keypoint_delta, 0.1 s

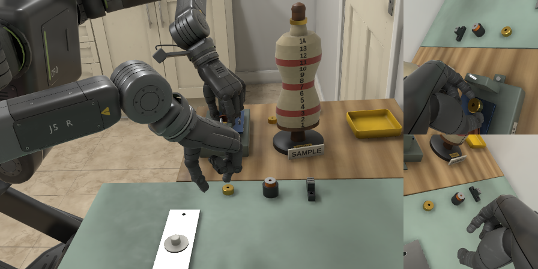R -20 415 599, 0 100 1, 88 0 47, 15, tips 15 26 124, 15 68 126, 7 43 74, -10 40 66, -21 39 60. L 2 458 880, 0 100 1, -65 -1 76, 12, tips 15 -28 125, 15 -66 126, 6 -43 74, -10 -39 65, -22 -40 58. Base. Camera 518, -5 48 88, 99 10 0

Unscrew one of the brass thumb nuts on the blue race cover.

R500500500496500497504500502t500500500i500500500m500500500r500500500l500500500 L502500501508500490489499505t501495500i500505500m500500501r500500500l501500501 B500500500
